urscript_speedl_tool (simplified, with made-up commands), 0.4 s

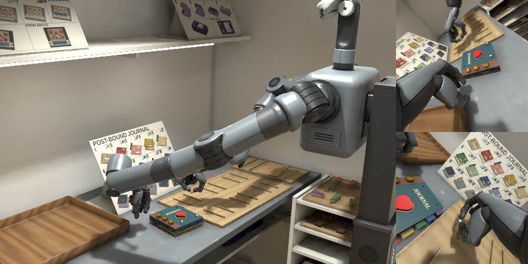R -4 731 1738, -4 100 1, -91 -4 42, 2, tips 17 32 107, 25 55 109, 6 44 65, -13 42 58. L -178 719 1522, 0 100 0, -37 0 -93, 29, tips 17 -24 124, 26 -70 125, 6 -70 124, -13 -40 67. Base. Camera 806, 1 27 96, 100 -3 0

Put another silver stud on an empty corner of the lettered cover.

right: speedl(in_tool([0.213, 0.085, 0.010, 0.01, 0.01, -0.34]), a=5)
right: rq_move(255)
right: set_thumb([0.000, 0.000, 0.000])
right: set_index([0.000, 0.000, 0.000])
right: set_middle([0.000, 0.000, 0.000])
right: set_ring([0.000, 0.000, 0.000])
left: speedl(in_tool([0.000, 0.000, 0.000, 0.00, 0.00, 0.00]), a=5)
left: rq_move(177)
left: set_thumb([0.000, 0.000, 0.000])
left: set_index([0.000, 0.000, 0.000])
left: set_middle([0.000, 0.000, 0.000])
left: set_ring([0.000, 0.000, 0.000])
set_base([0.000, 0.000, 0.000])
